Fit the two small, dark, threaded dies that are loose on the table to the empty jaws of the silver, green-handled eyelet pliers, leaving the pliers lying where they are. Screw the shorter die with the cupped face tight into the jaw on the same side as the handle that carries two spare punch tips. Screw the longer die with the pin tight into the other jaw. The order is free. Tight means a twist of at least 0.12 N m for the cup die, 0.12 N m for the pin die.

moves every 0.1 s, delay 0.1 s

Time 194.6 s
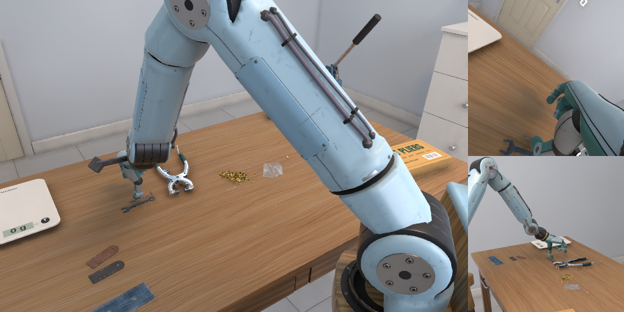C531 R434641451490598517451480585042t515508619i515587620m506544574r490541566l478539560e493519379

hold
hold
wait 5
R502501500
R502503499
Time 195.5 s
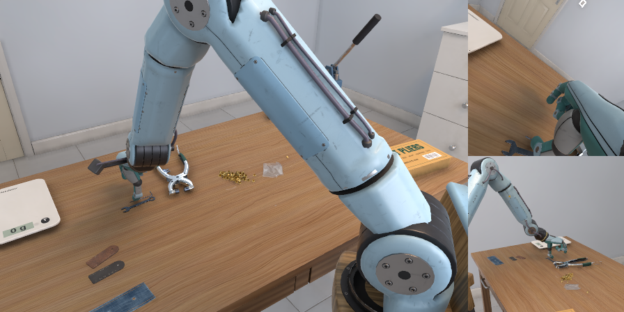C531 R434642451490598518451479585042t515508619i515587620m506544574r490541566l478539560e493519379

R503503497
R504501494
R506499491
R507498489
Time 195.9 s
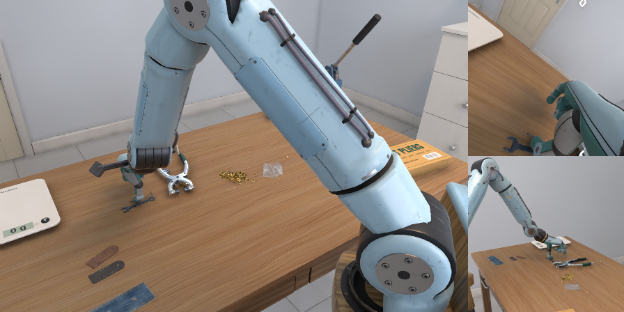C531 R435643450490598518451479585042t515508619i515587620m506544574r490541566l478539560e493519380

R505496492
R502492496
R500487500
R500484501t500501497i500498497
